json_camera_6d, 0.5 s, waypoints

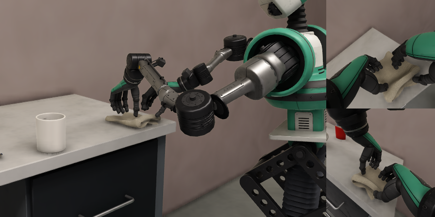R -42 6 1501, -45 89 5, -83 -44 35, 42, tips 15 18 125, 21 76 125, 4 75 125, -13 76 121, -28 78 109. L -115 8 1474, 7 94 33, 62 21 -75, 48, tips 15 -15 124, 21 -78 125, 4 -78 125, -12 -79 122, -28 -81 109. Camera 420, 4 -97 -24
{"right": {"position": [-0.042, 0.006, 1.501], "rotation": [-0.333, -0.114, -0.936, -0.828, -0.441, 0.348], "gripper": 0.042, "thumb": [0.015, 0.018, 0.125], "index": [0.021, 0.076, 0.125], "middle": [0.004, 0.075, 0.125], "ring": [-0.013, 0.076, 0.121], "little": [-0.028, 0.078, 0.109]}, "left": {"position": [-0.115, 0.008, 1.474], "rotation": [0.778, -0.258, 0.573, 0.624, 0.213, -0.752], "gripper": 0.048, "thumb": [0.015, -0.015, 0.124], "index": [0.021, -0.078, 0.125], "middle": [0.004, -0.078, 0.125], "ring": [-0.012, -0.079, 0.122], "little": [-0.028, -0.081, 0.109]}}

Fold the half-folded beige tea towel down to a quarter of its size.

{"right": {"position": [-0.050, 0.032, 1.507], "rotation": [-0.333, -0.115, -0.936, -0.827, -0.441, 0.348], "gripper": 0.042, "thumb": [0.015, 0.019, 0.125], "index": [0.021, 0.076, 0.125], "middle": [0.004, 0.075, 0.126], "ring": [-0.013, 0.076, 0.121], "little": [-0.028, 0.078, 0.109]}, "left": {"position": [-0.113, 0.033, 1.484], "rotation": [0.778, -0.259, 0.573, 0.625, 0.213, -0.751], "gripper": 0.048, "thumb": [0.015, -0.016, 0.124], "index": [0.020, -0.078, 0.125], "middle": [0.004, -0.077, 0.125], "ring": [-0.012, -0.078, 0.122], "little": [-0.027, -0.080, 0.109]}}
